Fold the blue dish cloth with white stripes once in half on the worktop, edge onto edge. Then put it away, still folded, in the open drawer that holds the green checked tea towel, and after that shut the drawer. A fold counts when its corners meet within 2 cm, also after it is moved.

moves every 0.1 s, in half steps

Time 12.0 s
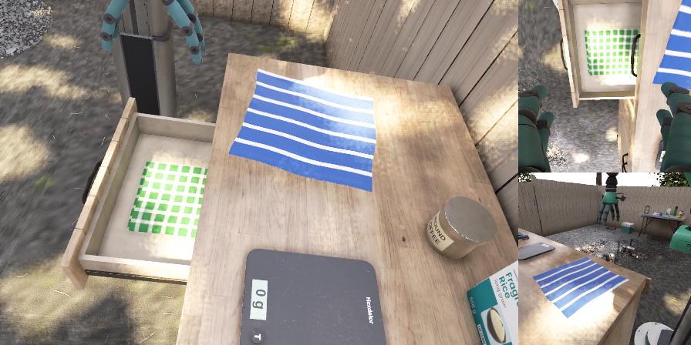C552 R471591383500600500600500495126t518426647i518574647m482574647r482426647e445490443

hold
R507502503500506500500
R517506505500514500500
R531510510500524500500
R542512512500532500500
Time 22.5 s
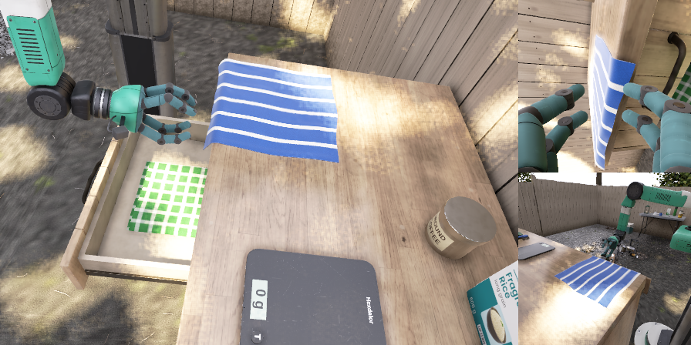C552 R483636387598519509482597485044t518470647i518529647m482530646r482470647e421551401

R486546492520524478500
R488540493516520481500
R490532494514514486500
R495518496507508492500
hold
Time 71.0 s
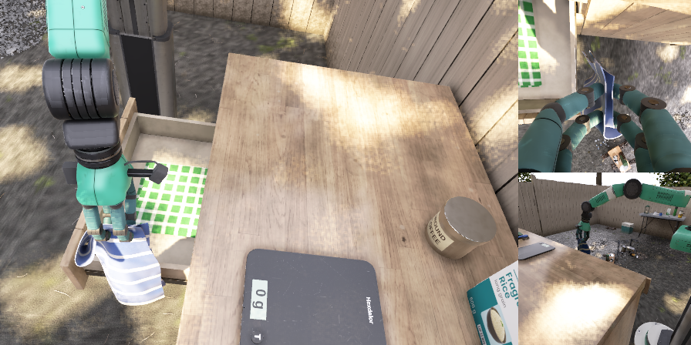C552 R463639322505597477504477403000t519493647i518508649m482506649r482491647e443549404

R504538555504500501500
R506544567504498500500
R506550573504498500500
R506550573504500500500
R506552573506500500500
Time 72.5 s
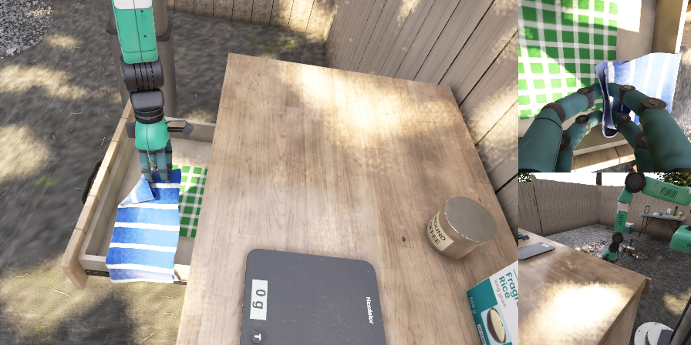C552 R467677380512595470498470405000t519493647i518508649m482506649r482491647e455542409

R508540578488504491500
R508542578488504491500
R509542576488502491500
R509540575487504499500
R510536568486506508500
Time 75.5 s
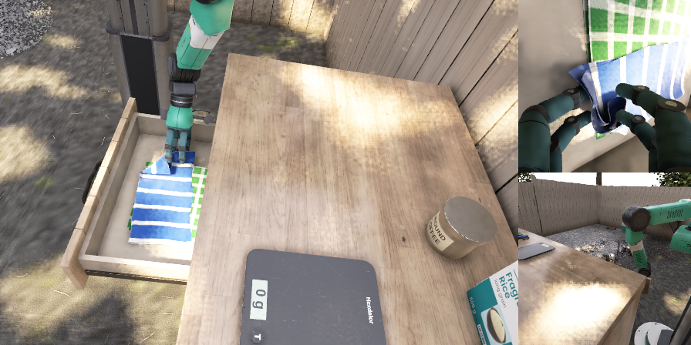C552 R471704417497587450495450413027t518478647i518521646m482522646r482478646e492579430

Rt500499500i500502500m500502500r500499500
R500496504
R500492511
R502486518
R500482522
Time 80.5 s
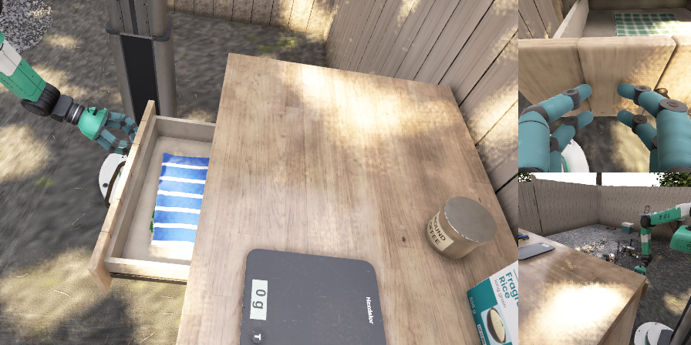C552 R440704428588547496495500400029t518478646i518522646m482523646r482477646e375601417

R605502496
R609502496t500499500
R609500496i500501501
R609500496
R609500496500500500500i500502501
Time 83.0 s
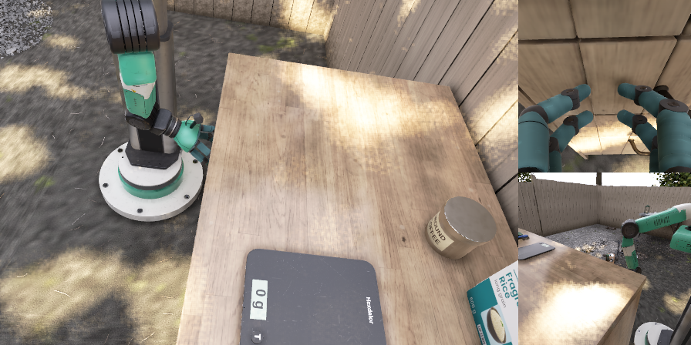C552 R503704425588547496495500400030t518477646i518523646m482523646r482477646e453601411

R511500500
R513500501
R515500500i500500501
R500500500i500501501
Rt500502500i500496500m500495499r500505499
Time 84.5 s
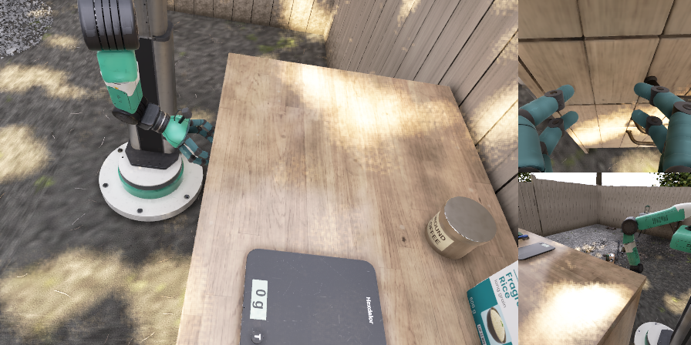C552 R493700425588547496495500400069t518457646i518542647m482542646r482458646e445599407

R423472504
R428474504
R438478504
R456484502
R471490502
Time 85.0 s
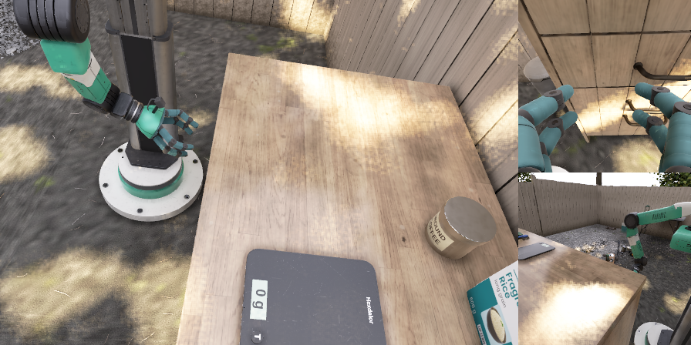C552 R478695426588547495495500400070t518457646i518543647m482542646r482457646e423594403

hold
hold
hold
R500500500
hold
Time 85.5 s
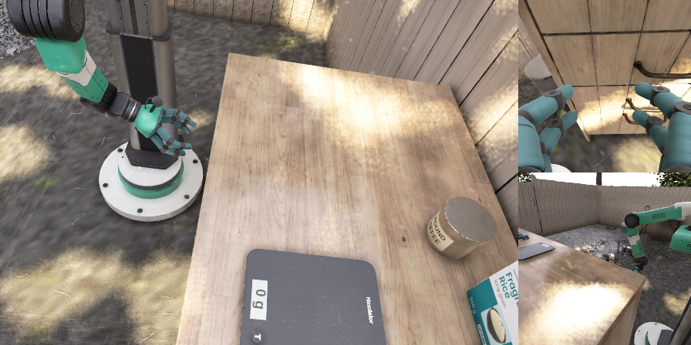C552 R476694426588547496495500400070t518457646i518543647m482542646r482457646e421594403

hold
hold
hold
hold
hold
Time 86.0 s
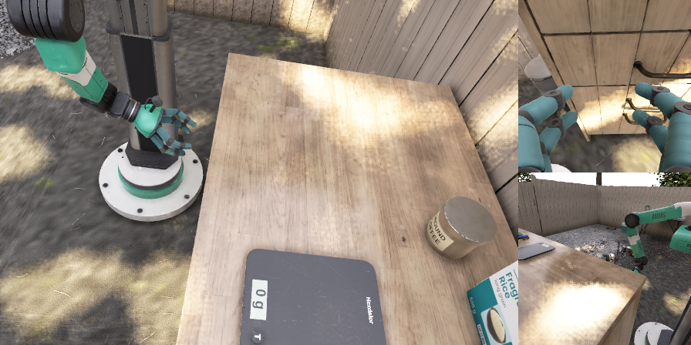C552 R476694426588547496495500400070t518457646i518543647m482542646r482457646e421594403

hold
hold
hold
hold
hold
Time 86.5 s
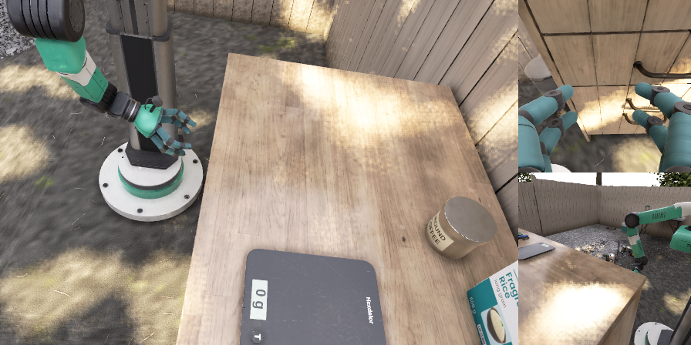C552 R476694426588547496495500400070t518457646i518543647m482542646r482457646e421594403

hold
hold
hold
hold
hold
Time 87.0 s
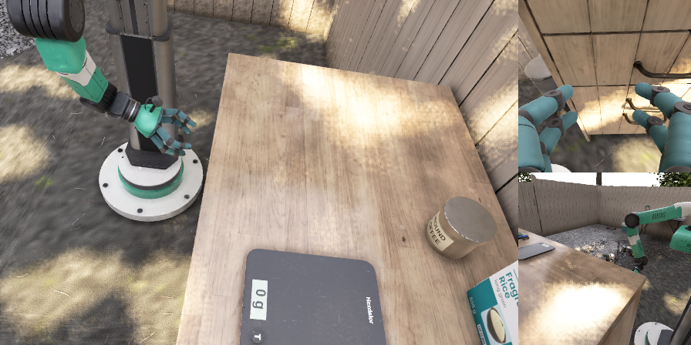C552 R476694426588547496495500400070t518457646i518543647m482542646r482457646e421594403

done
